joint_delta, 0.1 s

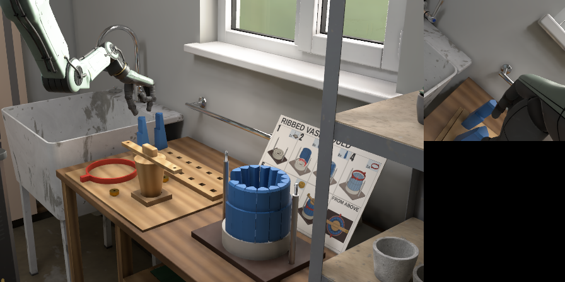R joints -26 28 67 -31 -67 44, 721 216 203, 4 -10 -99, 97 -25 6, 22, tips 20 27 149, 20 85 150, 8 52 89, -13 48 80. Torso joints 831. Camera -701 -1155 814, 75 56 -35, 59 -80 0

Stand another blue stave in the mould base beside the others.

R501500486498513507501t500501500i500500500m500500501r500500499
